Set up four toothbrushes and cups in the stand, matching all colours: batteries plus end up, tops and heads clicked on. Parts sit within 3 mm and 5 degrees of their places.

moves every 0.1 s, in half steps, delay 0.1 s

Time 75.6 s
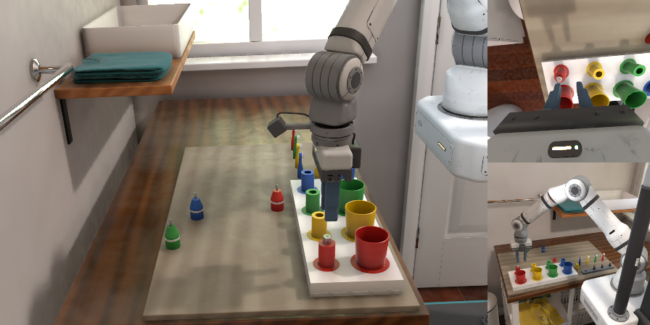C523 R535609455500600500500500600031e586490508

R521504611
R522502615
R522502615
R522504613
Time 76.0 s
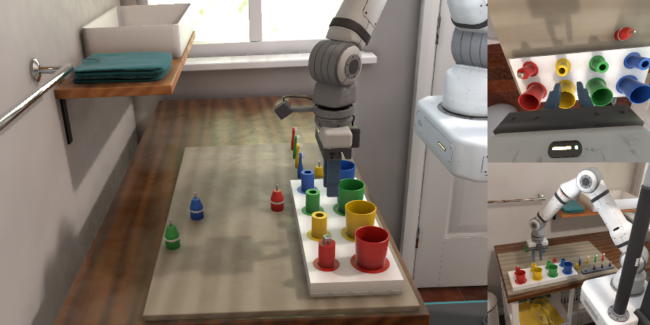C523 R540610478500600499500501600031e589481520

R522504613
R522502613
R522502613
R522504613
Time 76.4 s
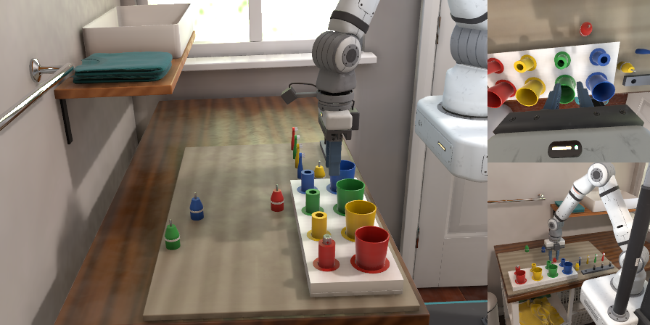C523 R544611501500600499500501600031e591475532

R522504613
R520502614
R521502616
R522504615
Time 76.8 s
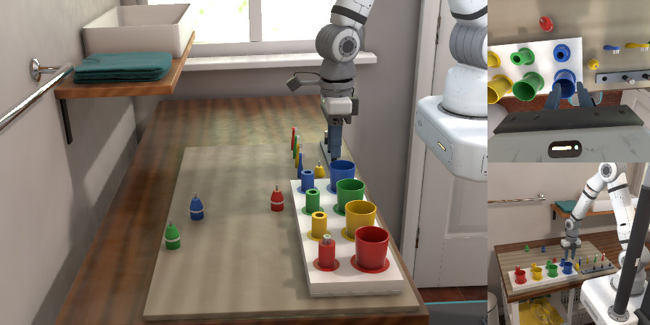C523 R548611522500600499500501600031e593472540

R522506613
R520512614
R518518610
R515530594
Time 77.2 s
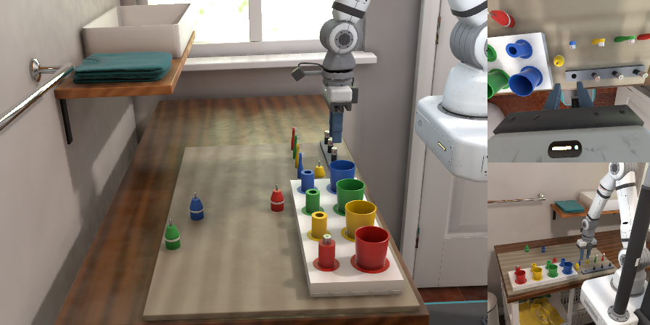C523 R553613549500600499500501600031e593471555

R512540571
R507538541
R503530516
R502516504
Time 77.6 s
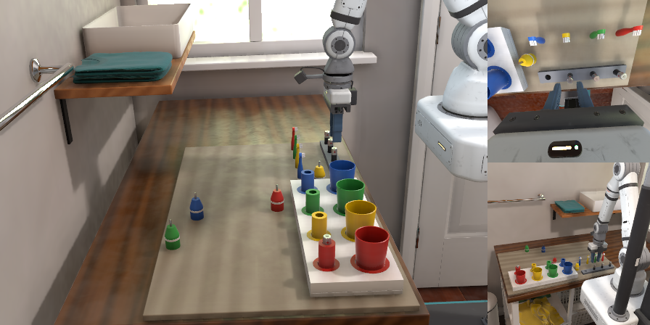C523 R555620561500600499500501600031e588473560

R500506500502500499500
hold
hold
hold
